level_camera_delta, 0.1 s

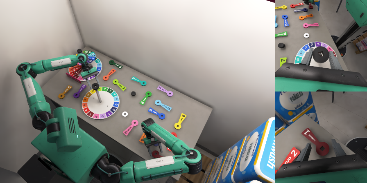R 116 1322 354, 26 70 -67, -94 0 -35, 64. L -306 1136 772, 36 70 -62, -87 0 -50, 49. Base. Camera 1371, 0 84 54, 100 1 0

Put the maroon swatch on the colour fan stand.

R500515501500500500500 L502506496499500500493 B500500500
